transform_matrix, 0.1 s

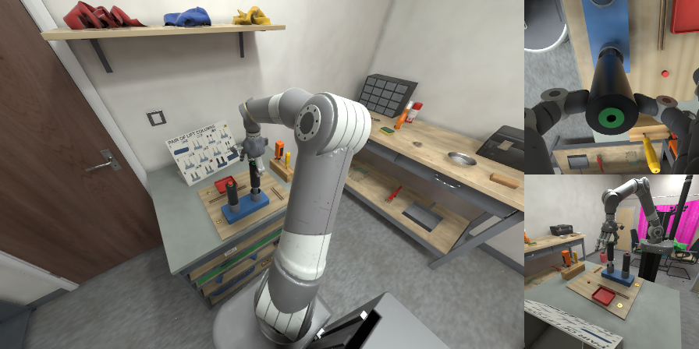R 534 -240 1115, 0 -1 -100, 98 -22 0, 42, tips 0 -34 159, 30 101 174, 0 31 161, -30 101 174. Camera 8 107 1658, 59 -44 -68, -60 -80 0
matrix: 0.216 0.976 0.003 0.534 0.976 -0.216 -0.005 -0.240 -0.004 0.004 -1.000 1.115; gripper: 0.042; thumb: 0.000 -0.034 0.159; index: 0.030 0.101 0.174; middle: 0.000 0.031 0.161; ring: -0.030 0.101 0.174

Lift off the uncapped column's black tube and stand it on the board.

matrix: 0.217 0.976 -0.002 0.534 0.976 -0.217 -0.003 -0.240 -0.004 -0.001 -1.000 1.166; gripper: 0.027; thumb: 0.000 -0.018 0.151; index: 0.030 0.098 0.176; middle: 0.000 0.007 0.148; ring: -0.030 0.098 0.176
